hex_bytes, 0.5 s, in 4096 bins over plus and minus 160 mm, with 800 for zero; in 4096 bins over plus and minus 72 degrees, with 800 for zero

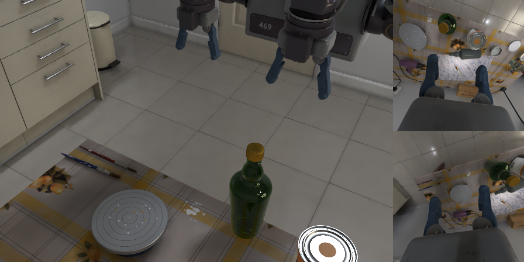R 0 391 733, 0 100 0, 85 0 -53, 72. L 161 336 514, 0 100 0, 85 0 -53, 72. Base. Camera 793, 0 65 76, 100 1 0

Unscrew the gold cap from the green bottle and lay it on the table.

8008008008008008000008008008008008008000009CA549800
